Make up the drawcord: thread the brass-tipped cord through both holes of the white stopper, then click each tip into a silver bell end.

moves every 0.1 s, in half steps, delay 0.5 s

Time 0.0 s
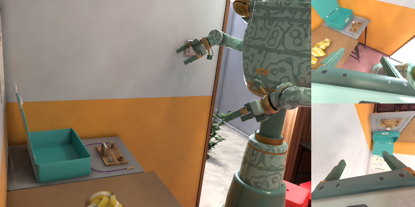C517 R540559662417555490533535412110e657538653 L587594524438562549571517568110e690548483

hold
L499498502
L495492506503500502500
L487482513507502508500e494500498
L480468522511502511500e488498493
L472456529516502515500e483498492
L466442534521500519500e479498491
L462432539524500521500e475498490
L459422539528498522500e472496488
L457412538531496525500e467494487
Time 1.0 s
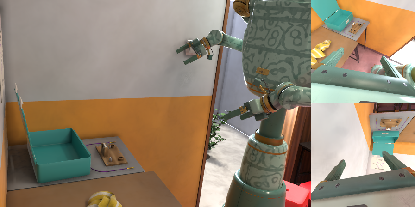C517 R540559662417555490533535412110e657538653 L586592525437559550571517568110e690548483

L457406532534494524500e464492484
L456406526537492521500e461490485
L455410518538488517500e458488485
L457416509537484511500e457488484
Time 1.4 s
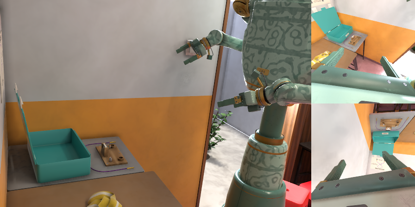C517 R540559662417555490533535412110e657538653 L579581533431543558569516570110e685548481

L457426499533480506500e457486484
L458440492533476500500e457482484
L460462486529474492500e456480485
L462484480525474484500e457478484
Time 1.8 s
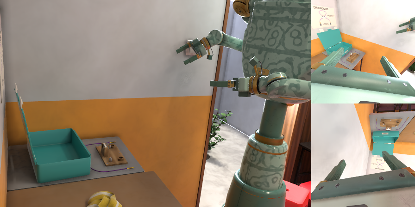C517 R540559662417555490533535412110e657538653 L569562539423516562563509577110e677546478

L466504478517474478500e457474484
L473522476510472472500e457472484
L481538475504474465500e458468482
L491552473500476462500e458466482
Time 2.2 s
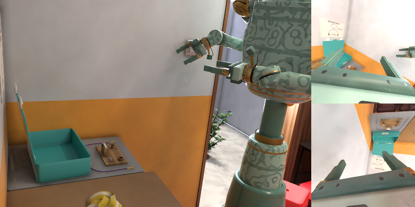C517 R540559662417555490533535412110e657538653 L560546540414497551551491585110e668542474

L501560473493478461500e461466485
L512566472487480459500e464466487
L521564471482484458500e467466487
L526562470481486460500e469466488
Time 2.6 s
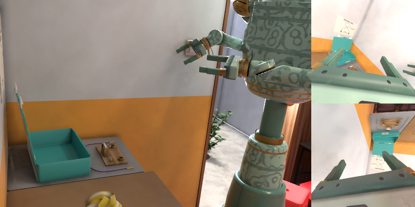C517 R540559662417555490533535412110e657538653 L552546535406505533531473591110e659537470

L531558471480488461500e472470490
L534550470480492464500e477472494
L535540472481494470500e482476494
L533532475483494474500e484480495
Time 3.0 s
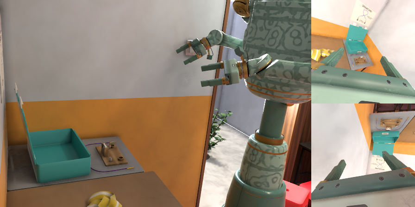C517 R540559662417555490533535412110e657538653 L552559529407533516507472596110e651530467

L526524480486496479500e485484496
L520516485490498484500e490486497
L512510491493498489500
L505504497
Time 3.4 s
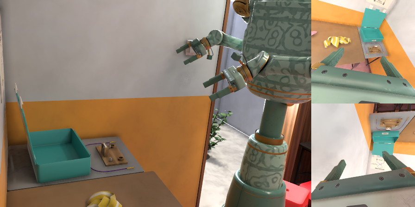C517 R540559662417555490533535412110e657538653 L559571523419559502493486599110e645524465

hold
hold
hold
R498498499
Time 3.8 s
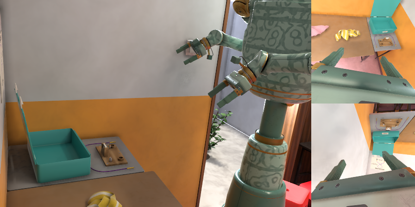C517 R540559662417555490533535412110e657538653 L564577518429570493489499599110e643521464

R493496489495500503500
R484494475485498506500e493508499
R473490460476498511500e486512502
R463482447466496514500e479518501
R455474431455496518500e473522499 L500500500
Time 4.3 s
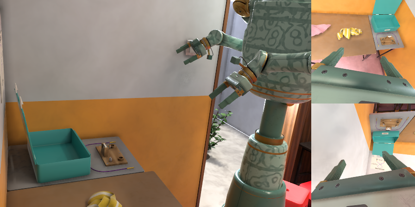C517 R540559662417555490533535412110e657538653 L565577517431572492489500599110e643520464

R449464419445496521500e467526497
R447454412437496522500e460530496
R444444407428494520500e452532496
R442434406420492518500e445534495
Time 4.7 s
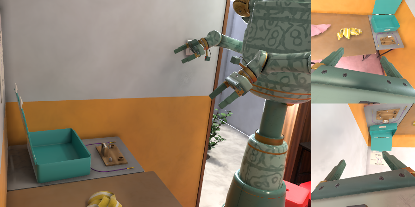C517 R536557655414548483532525409110e655540652 L565577518431572492489500599110e642520464

R444426407409492515500e439534493
R447424412403490510500e433534491
R446424417398488503500e427532489
R447430422395486494500e422528486
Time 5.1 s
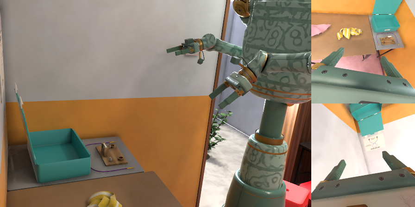C517 R525549638410524464534490407110e648546652 L565578518431572492489500599110e643521464

R446438427392482486500e417526483
R443452427393480477500e414522480
R442470421399476466500
R443490414404474457500
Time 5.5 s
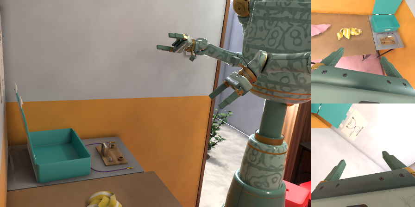C517 R513534618412487454543438435110e635553650 L565578518431572492489500599110e643521464

R448510405413472449500
R452526393422470441500
R461542385434470435500
R473556382445472431500e413486485
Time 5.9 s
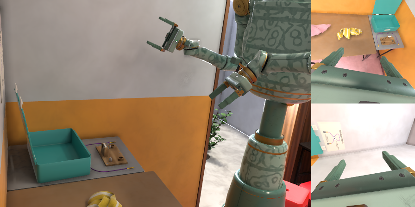C517 R501521602414465462536407505110e617559647 L565577518431572492488500599110e643520464

R488566383459474429500e413480490
R501576389471476426500e415474494
R515584400483480428500e420470495
R527586417493484431500e424466496
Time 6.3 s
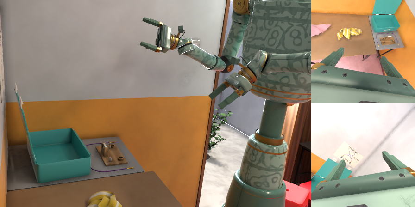C517 R490524581410476463494424564110e598560643 L565577517431572492488500599110e642520464

R534586435502488433500e431464497
R539584454508490438500e437464496
R541578471513494444500e443464498
R540572488517498450500e448466497
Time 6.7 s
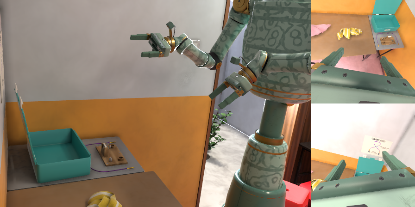C517 R487538557414510450450460577110e580556639 L565577517431572492488500599110e643521464

R534562502520500455500e454466500
R531552512520500462500e460470499
R528544517519502469500e467472500
R524536519518504474500e473476499
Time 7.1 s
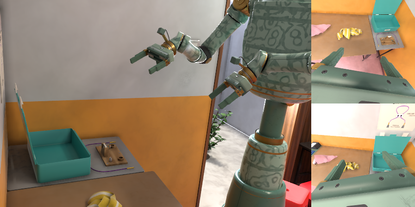C517 R494557545431547445432486572110e567550637 L565578517431572492489500599110e643520464

R516526518515504478500e478480498
R513518516511502483500e486486499
R509512512507502491500e490490500
R505506507504500495500
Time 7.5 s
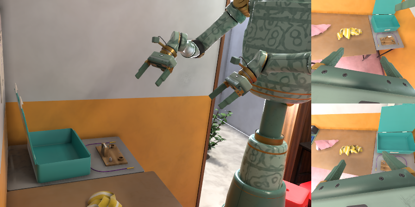C517 R501570546449572453431498572110e557543637 L565578517431572492489500599110e643520464

hold
R502500501501500498500
hold
R500498500
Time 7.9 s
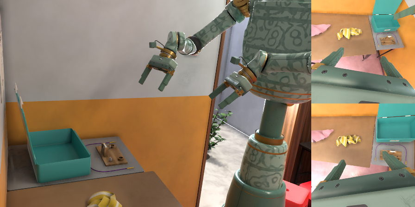C517 R504575549459583462432500574110e553539637 L565577517431572492489500599110e643520464

hold
R500504500 L502504501
R502514501e503516500 L502514501e503514500
R503522500e503528500 L502522501e503528500
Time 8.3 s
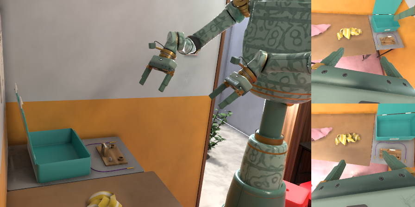C517 R504576550460584463433500574110e552538637 L565577518431572492489500599110e643520464

R501530498e501538498 L500530500e504538498
R498536499e501542498 L500536500e503544500
R500544500e503546500 L500544500e504548501
R502550501e504546501 L500550500e506550502
R502548501e504546501 L500550500e504548501
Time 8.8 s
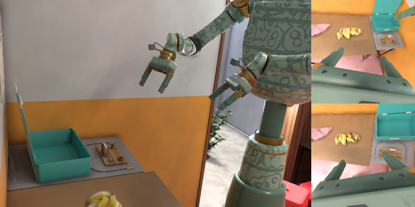C517 R504578550460584463433500574110e552539637 L565580518431572492489500599110e643522464

R500546500e503546500 L502546501e503548500
R500542500e500544500 L503542500e503546500
R500542500e500544500 L501542498e503546500
R502542501e500544500 L500542500e501546498
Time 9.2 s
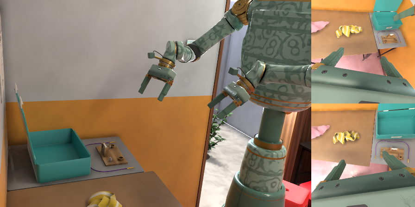C517 R504587549460584463433500574110e553548637 L565588518431572492489500599110e643531464

R502544501e500546500 L500544500501500498500e500548500
R502540501e500546500 L502540501e501546498
R500540500e500544500 L500540500e501546498
R501542498e498544499 L500540500e500546500
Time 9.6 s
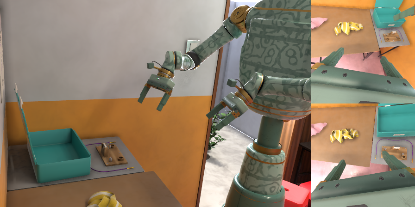C517 R504597550460584463433500574110e553558637 L565598517431572492489500599110e644541465

R500544500e500544500 L502542501e500546500
R500542500e500544500 L502542501e500546500
R502538501e498542499 L500540500e501544498
R502538501e497542500 L500538500e500544497
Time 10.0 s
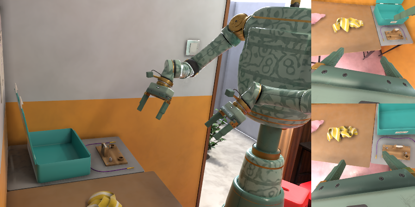C517 R504606550460584463433500574110e553568637 L565608518431572492489500599110e644551465

R500540500e498544499 L500540500e500546497
R500540500e498544499 L500540500e500548497
R500540500e498544499 L501542498e500548497
R500542500e497544500 L503542500e500548497
